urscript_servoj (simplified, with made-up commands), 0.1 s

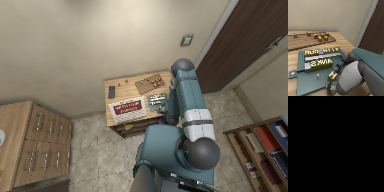R joints -17 79 132 -77 45, 379 136 31, 13 49 -86, 96 -29 -2, 20, tips 15 23 124, 16 71 125, 7 43 74. Torso joints 879. Base. Head 14 63. Camera 1 188 950, 44 11 -89, 24 -97 0
servoj([-0.3022, 1.3864, 2.3032, -1.3430, 0.7846])
rq_move(203)
set_thumb([0.015, 0.023, 0.124])
set_index([0.016, 0.071, 0.125])
set_middle([0.007, 0.043, 0.074])
set_torso([0.879])
set_base([0.000, 0.000, 0.0000])
set_head([0.2449, 1.1045])

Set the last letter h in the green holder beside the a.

servoj([-0.2988, 1.3851, 2.3043, -1.3429, 0.7830])
rq_move(221)
set_thumb([0.015, 0.028, 0.124])
set_index([0.016, 0.067, 0.125])
set_base([0.000, 0.000, -0.0003])
set_head([0.2432, 1.1030])
